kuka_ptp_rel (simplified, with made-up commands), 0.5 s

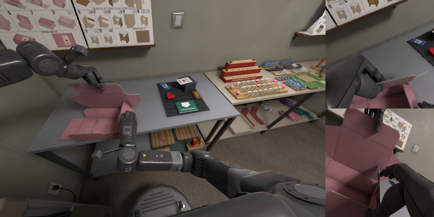R joints 34 1 -74 105 -45 -85 81, 452 105 908, 67 15 -72, 74 -15 66, 96, tips 15 -10 122, 20 97 126, 4 107 125, -13 107 122, -28 104 103. L joints 117 48 -110 97 88 -48 59, 568 169 1074, 1 -35 -94, -100 1 -1, 0, tips 9 -35 124, 21 -44 124, 4 -50 123, -14 -53 123, -27 -55 108. Torso joints 290. Base. Head -12 44. Camera 92 -15 1381, 67 -15 -73, -21 -98 1

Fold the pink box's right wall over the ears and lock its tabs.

R: PTP_REL {A1 4.80, A2 -2.46, A3 4.01, A4 -3.51, A5 18.68, A6 0.24, A7 -12.89}
R: GRIP(95.8)
L: PTP_REL {A1 -0.01, A2 -0.04, A3 0.01, A4 -0.05, A5 0.03, A6 -0.01, A7 -0.03}
L: SET_thumb({thumb_x 0.8, thumb_y 0.5, thumb_z 1.0})
L: SET_index({index_x -0.4, index_y 1.0, index_z -0.8})
L: SET_middle({middle_x 0.0, middle_y 1.0, middle_z -0.3})
